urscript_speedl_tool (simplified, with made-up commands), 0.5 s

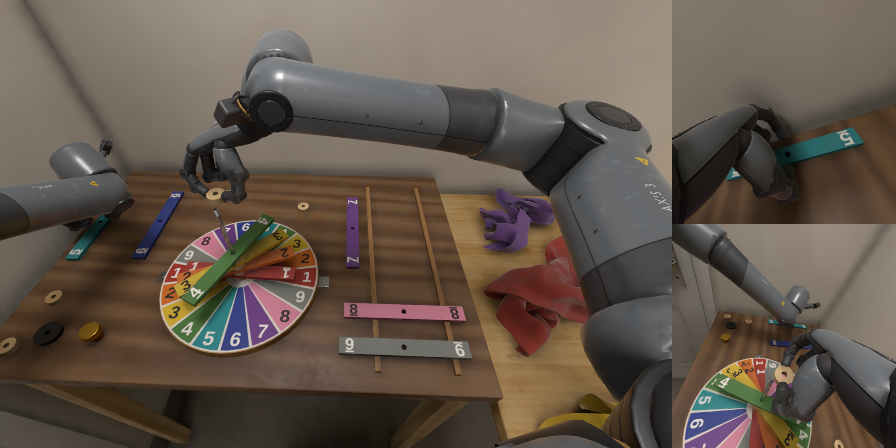R -186 312 352, -11 95 -29, -89 4 46, 11, tips 18 28 108, 26 66 109, 6 44 65, -14 43 58. L -562 501 493, -1 96 27, 99 -3 16, 24, tips 17 -19 108, 26 -74 109, 6 -43 74, -13 -40 66. Base. Camera 522, 0 73 69, 100 0 0

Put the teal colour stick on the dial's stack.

right: speedl(in_tool([0.013, -0.005, 0.029, 0.01, -0.01, 0.01]), a=5)
right: rq_move(255)
right: set_thumb([0.000, 0.000, 0.000])
right: set_index([0.000, 0.000, 0.000])
right: set_middle([0.000, 0.000, 0.000])
right: set_ring([0.000, 0.000, 0.000])
left: speedl(in_tool([0.000, 0.000, 0.000, 0.00, 0.00, 0.00]), a=5)
left: rq_move(191)
left: set_thumb([0.000, 0.000, 0.000])
left: set_index([0.000, 0.000, 0.000])
left: set_middle([0.000, 0.000, 0.000])
left: set_ring([0.000, 0.000, 0.000])
set_base([0.000, 0.000, 0.000])
